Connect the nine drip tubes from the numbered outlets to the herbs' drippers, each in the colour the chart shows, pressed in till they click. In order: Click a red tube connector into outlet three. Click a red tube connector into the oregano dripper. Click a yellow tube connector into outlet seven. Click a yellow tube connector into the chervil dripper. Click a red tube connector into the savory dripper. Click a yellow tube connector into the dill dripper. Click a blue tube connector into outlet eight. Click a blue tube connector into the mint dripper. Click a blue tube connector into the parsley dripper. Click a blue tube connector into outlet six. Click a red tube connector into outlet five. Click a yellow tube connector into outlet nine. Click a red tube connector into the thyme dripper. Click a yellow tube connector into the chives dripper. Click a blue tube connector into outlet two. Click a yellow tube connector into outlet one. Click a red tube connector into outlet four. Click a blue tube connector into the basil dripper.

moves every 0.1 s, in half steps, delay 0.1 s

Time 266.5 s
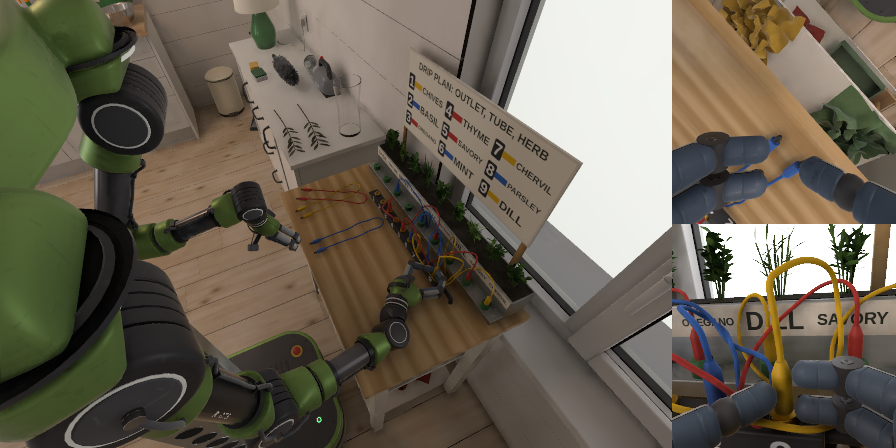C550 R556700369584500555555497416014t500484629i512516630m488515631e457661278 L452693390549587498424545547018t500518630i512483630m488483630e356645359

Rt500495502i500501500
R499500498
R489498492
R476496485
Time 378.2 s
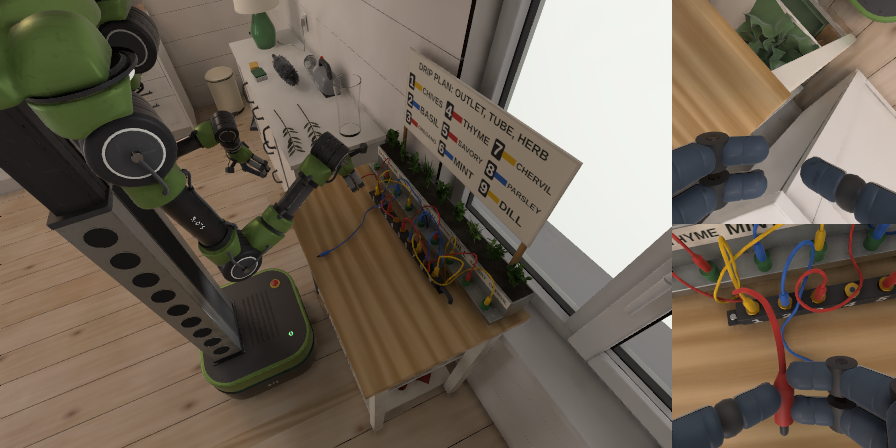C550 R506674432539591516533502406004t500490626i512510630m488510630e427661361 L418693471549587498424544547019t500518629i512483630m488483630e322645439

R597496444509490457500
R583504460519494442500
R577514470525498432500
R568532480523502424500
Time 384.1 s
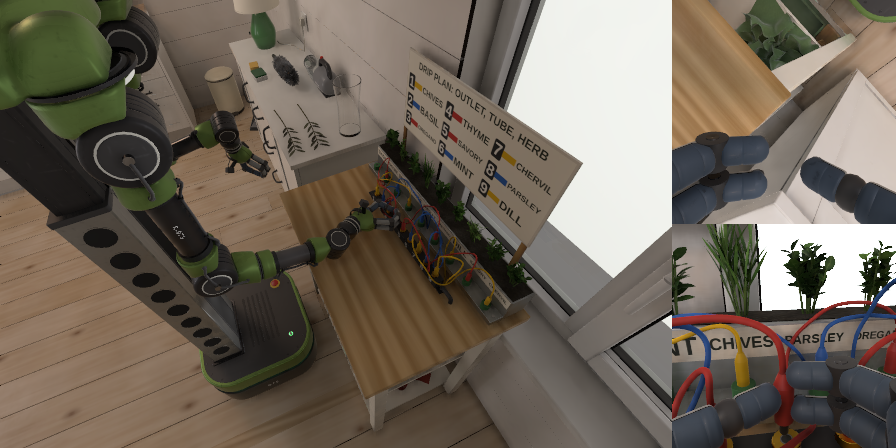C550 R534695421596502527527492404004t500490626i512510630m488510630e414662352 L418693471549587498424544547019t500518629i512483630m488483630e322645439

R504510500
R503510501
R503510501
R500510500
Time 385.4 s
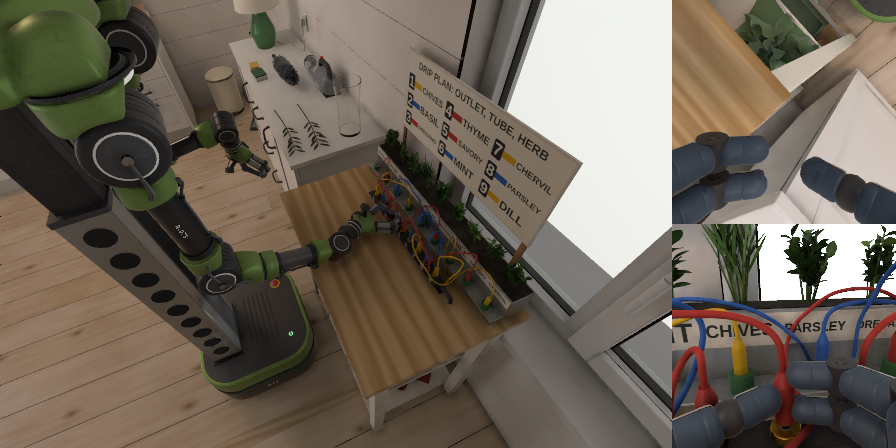C550 R535698421596502527527492404004t500490626i512510630m488511630e416662353 L418693471549587498424544547019t500518629i512483630m488483630e322645439

R497524499
R499524498
hold
hold
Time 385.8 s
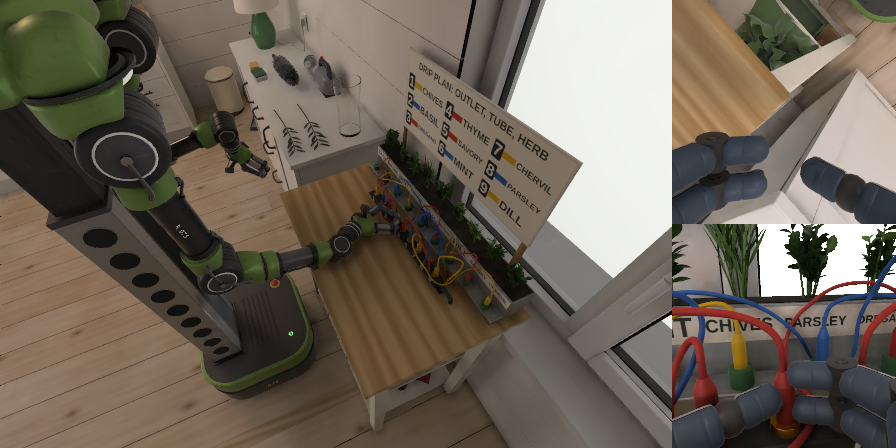C550 R535700421596501527527492404003t500490625i512510630m488511630e417662353 L418693471549587498424544547019t500518629i512483630m488483630e322645439

R497516499499502503500
hold
hold
hold
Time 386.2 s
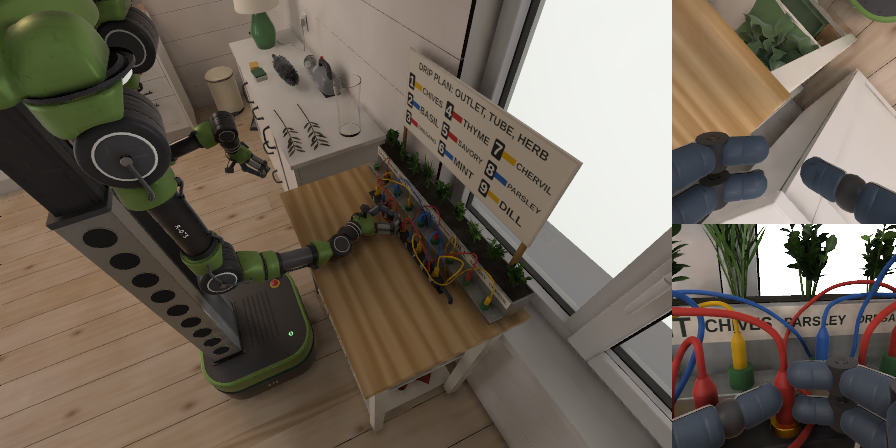C550 R535700421596502526526492404003t500490625i512510630m488511630e417662353 L418693471549587498424544547019t500518629i512483630m488483630e322645439

R497508499500500500500
R500500500
Rt500508496i500492495m500491495
R500500500t500499501i500500498m500499498
Rt500493504i500506500m500505500
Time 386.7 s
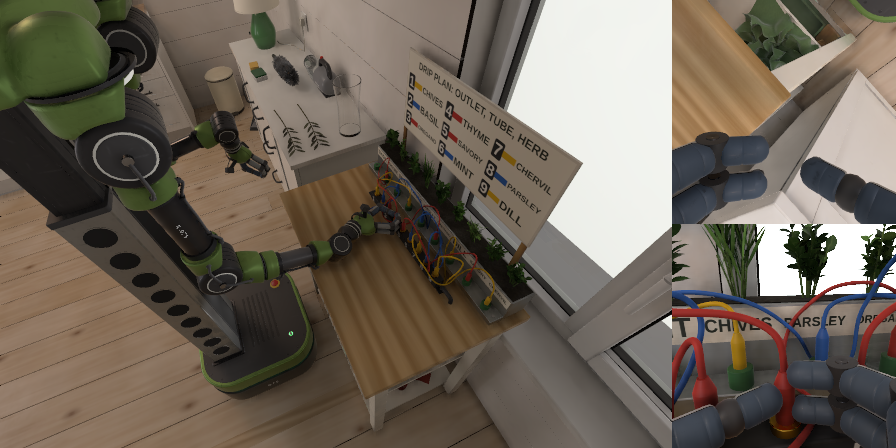C550 R535700421596502526526492404003t500490625i512510630m488511630e417662353 L418693471549587498424544547019t500518629i512483630m488483630e322645439

Rt500491504i500506500m500506500
Rt500492504i500506501m500505501
Rt500494502i500503500m500503500
Rt500495502i500501500m500501500
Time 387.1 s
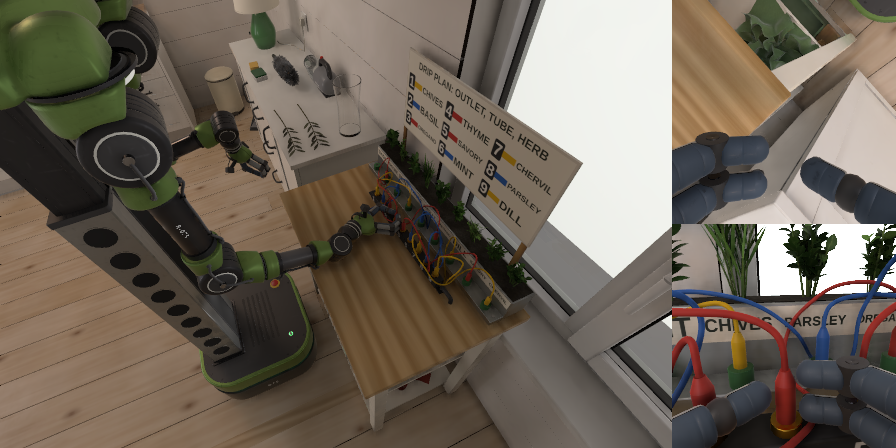C550 R535700421596502526526492404016t500483629i512517630m488516631e417662353 L418693471549587498424544547019t500518629i512483630m488483630e322645439

R497498499
R486498499
R472496494
R456494489
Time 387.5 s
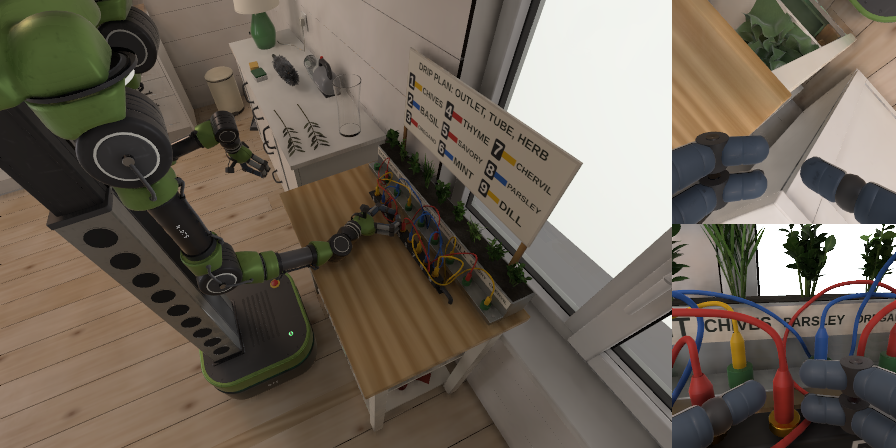C550 R534700421596502526526492404021t500479631i512518630m488517630e415662352 L418693471549587498424544547019t500518629i512483630m488483630e322645439

R445492486t500504499i500496500m500496500
R439490483t500506499i500495500m500495500
R438488481502500499500t500507499i500495500m500495500
R440482480504492507500t500506499i500495500m500495500
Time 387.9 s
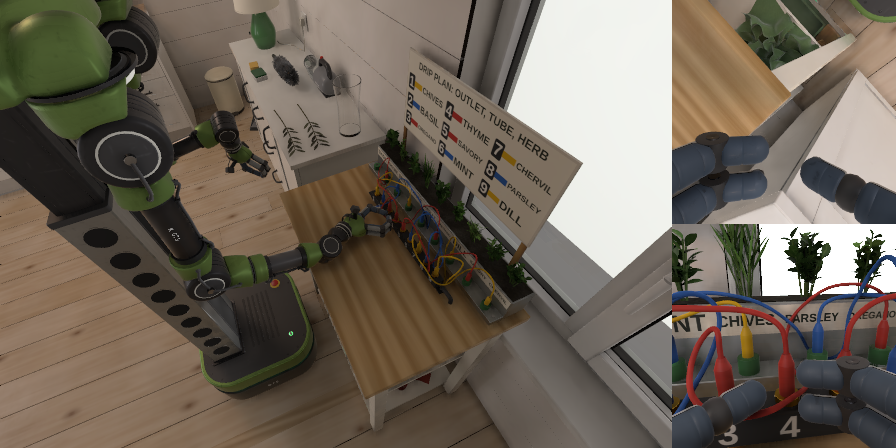C550 R525699419597502526526492404014t500483630i512514630m488513630e406661347 L418693471549587498424544547019t500518629i512483630m488483630e322645439

R442474481507482517500t500506499i500495500m500495500
R448460482505476531500t500505500i500495500m500495500
R452452487499474541500t500505500i500495500m500495500
R460444489490482549500t500505500i500495500m500495500
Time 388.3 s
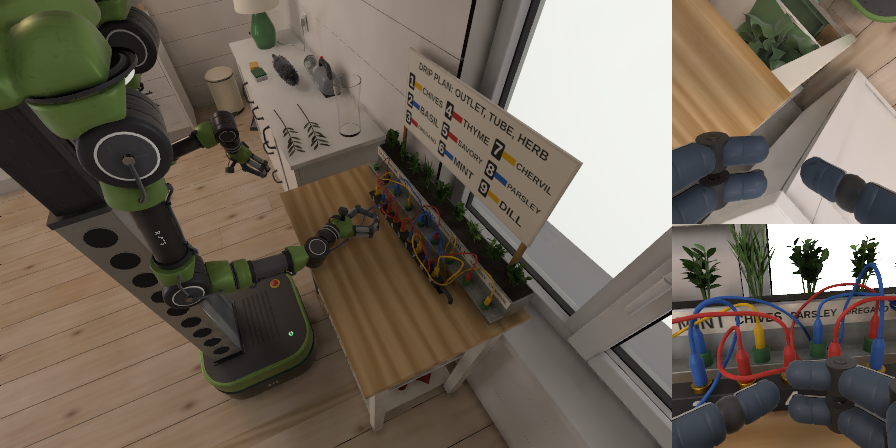C550 R516695416594509534534498406003t500489629i512509631m488509631e398660344 L418693471549587498424544547019t500518629i512483630m488483630e322645439

R468440490479494554500t500501499i500499499m500499499
R472436490473504555500t500506496i500495497m500495497
R470438486465516554500t500512491i500490494m500490494
R467444481458522545500t500516488i500487492m500487492
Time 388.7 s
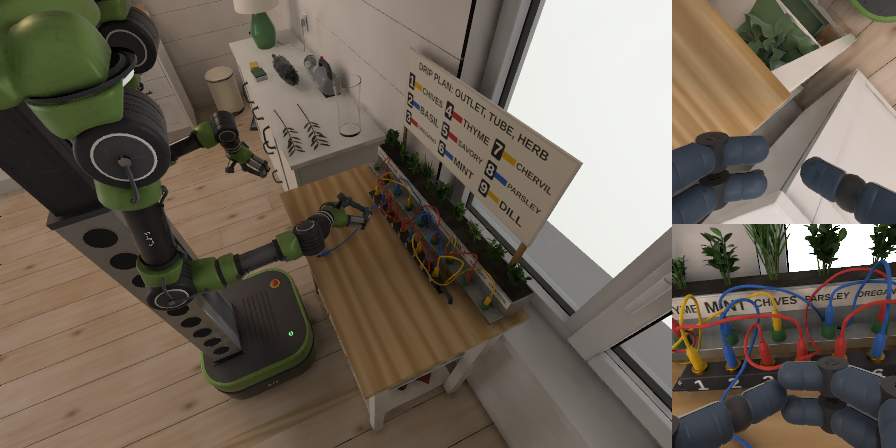C550 R510685415584539539542501409000t500494628i512505629m488505630e392658342 L418693471549587498424544547019t500518629i512483630m488483630e322645439

R463466468450510517500t500512491i500490494m500490494
R458490459444488489500t500507496i500494497m500494497
R455510454440468473500t500502499i500498499m500498499
R452518453440458468500t500499501i500501501m500500501
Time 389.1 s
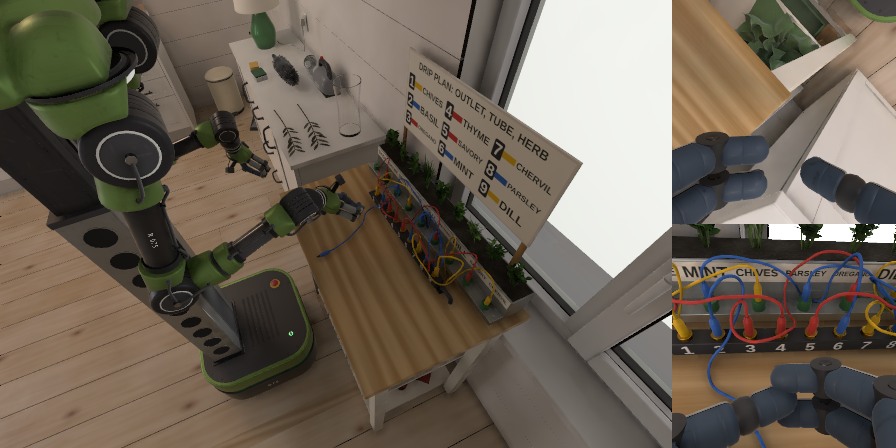C550 R503679410578558521538481409000t500498625i512502628m488501628e393658339 L418693471549587498424544547019t500518629i512483630m488483630e322645439

R453520455438454469500t500497502i500503502m500502502
R457520457443456474500i500502501m500501501
R471514470459468483500m500501500
R485508485
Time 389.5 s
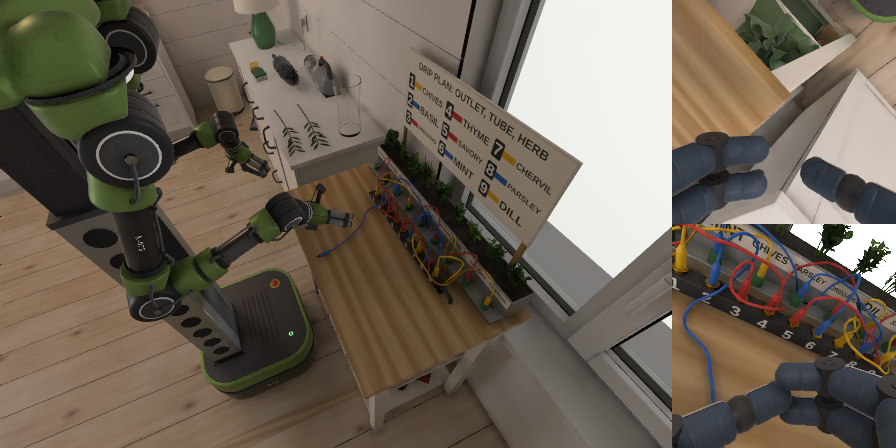C550 R496682403583551522551444434000t500495628i512504630m488503630e386655334 L418693471549587498424544547019t500518629i512483630m488483630e322645439

hold
hold
Ri500499500
hold
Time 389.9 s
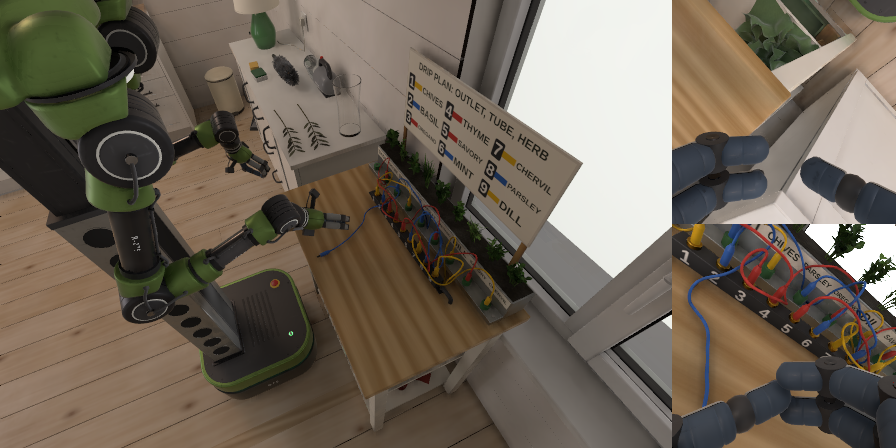C550 R494683401583550523554437444000t500495628i512504630m488504630e384654333 L418693471549587498424544547019t500518629i512483630m488483630e322645439

R490504489488490495500 L511500503497490495500
R475512475469472489500m500499500 L528500510498476488500
R462520459451456485500 L552502518495458478500
R457524453442448485500t500501500i500499500 L572502521493446470500
R453524450441444486500 L590502502486440465500
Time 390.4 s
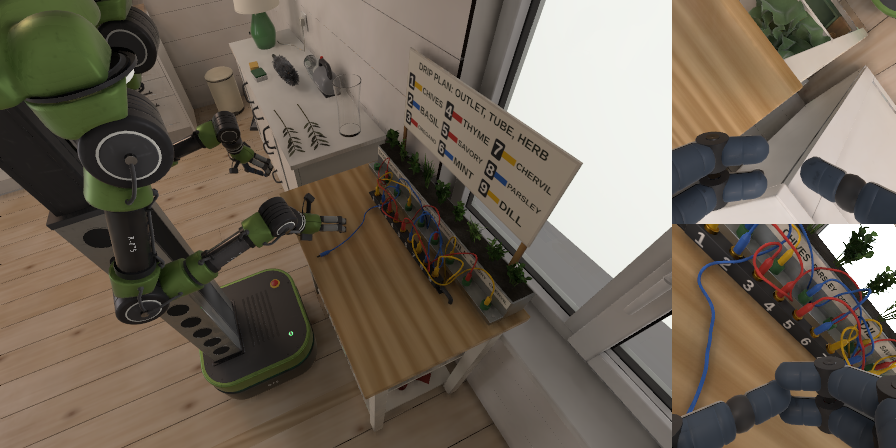C550 R491685398583550527556428460000t500495628i512504630m488503630e381652332 L422693472554584503422550537019t500518629i512483630m488483630e324646440

R451526449441444491500 L601502469479440461500
R450524447442442492500t500500501 L602502432471442463500
R448522448442442497500 L593502403463444465500
R443520449442440501500 L583502388457442471500
